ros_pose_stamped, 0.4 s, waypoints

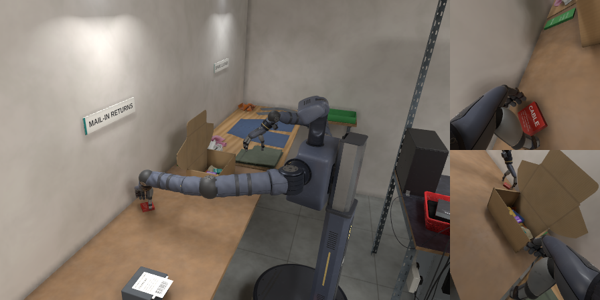R 460 -235 963, 1 1 -100, 78 63 1, 80, tips 15 -1 124, 21 94 125, 3 94 125, -13 95 122, -28 96 107. L 723 391 836, 1 -1 -100, -83 55 -1, 78, tips 15 0 124, 21 -93 126, 4 -93 126, -13 -94 122, -28 -95 107. Base. Camera -299 1369 1742, 47 -78 -41, -85 -52 3
right_pose: {position: {x: 0.4596, y: -0.2348, z: 0.9630}, orientation: {x: 0.429, y: 0.903, z: 0.006, w: 0.002}}
right_gripper: {position: 0.0798}
right_thumb: {thumb_x: 0.0147, thumb_y: -0.0009, thumb_z: 0.1243}
right_index: {index_x: 0.0209, index_y: 0.0939, index_z: 0.1252}
right_middle: {middle_x: 0.0035, middle_y: 0.0938, middle_z: 0.1253}
right_ring: {ring_x: -0.0126, ring_y: 0.0949, ring_z: 0.1215}
right_little: {little_x: -0.0280, little_y: 0.0955, little_z: 0.1068}
left_pose: {position: {x: 0.7227, y: 0.3914, z: 0.8363}, orientation: {x: -0.473, y: 0.881, z: -0.006, w: 0.003}}
left_gripper: {position: 0.0780}
left_thumb: {thumb_x: 0.0146, thumb_y: -0.0003, thumb_z: 0.1241}
left_index: {index_x: 0.0208, index_y: -0.0934, index_z: 0.1255}
left_middle: {middle_x: 0.0038, middle_y: -0.0933, middle_z: 0.1255}
left_ring: {ring_x: -0.0125, ring_y: -0.0942, ring_z: 0.1215}
left_little: {little_x: -0.0280, little_y: -0.0948, little_z: 0.1071}
base: {forward: 0.0000, left: 0.0000, turn_left: 0.000}

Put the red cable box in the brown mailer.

right_pose: {position: {x: 0.4596, y: -0.2351, z: 0.9630}, orientation: {x: 0.429, y: 0.903, z: 0.006, w: 0.002}}
right_gripper: {position: 0.0800}
right_thumb: {thumb_x: 0.0148, thumb_y: -0.0012, thumb_z: 0.1243}
right_index: {index_x: 0.0208, index_y: 0.0941, index_z: 0.1252}
right_middle: {middle_x: 0.0035, middle_y: 0.0935, middle_z: 0.1253}
right_ring: {ring_x: -0.0126, ring_y: 0.0951, ring_z: 0.1215}
right_little: {little_x: -0.0275, little_y: 0.0962, little_z: 0.1063}
left_pose: {position: {x: 0.7231, y: 0.3912, z: 0.8173}, orientation: {x: -0.473, y: 0.881, z: -0.006, w: 0.003}}
left_gripper: {position: 0.0776}
left_thumb: {thumb_x: 0.0146, thumb_y: -0.0006, thumb_z: 0.1241}
left_index: {index_x: 0.0209, index_y: -0.0931, index_z: 0.1256}
left_middle: {middle_x: 0.0038, middle_y: -0.0930, middle_z: 0.1256}
left_ring: {ring_x: -0.0126, ring_y: -0.0940, ring_z: 0.1216}
left_little: {little_x: -0.0281, little_y: -0.0958, little_z: 0.1062}
base: {forward: 0.0001, left: 0.0000, turn_left: 0.000}
